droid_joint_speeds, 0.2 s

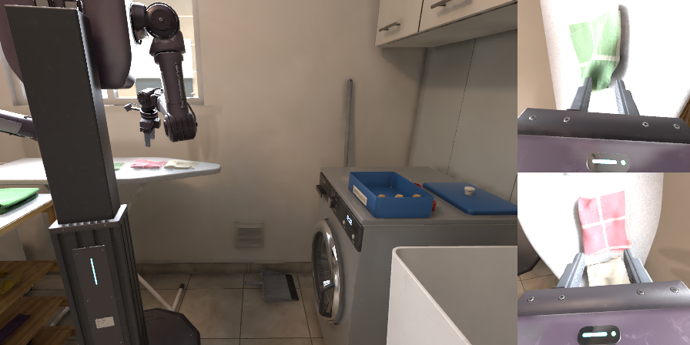R joints -7 6 -11 116 -46 -82 -19, 444 -99 171, 38 11 -92, 91 -22 35, 57. L joints 7 48 -56 105 4 -40 -35, 466 157 77, 65 -16 -74, -72 18 -67, 34. Torso joints 929. Base. Camera -887 -279 407, 93 -23 -30, -24 -97 0

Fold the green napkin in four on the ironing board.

[0.00, 0.00, 0.00, 0.00, 0.00, 0.00, 0.00, 0.48, 0.08, -0.18, -0.04, -0.27, 0.01, 0.09, -0.06, 0.69, 0.000, 0.000, 0.000, 0.00]
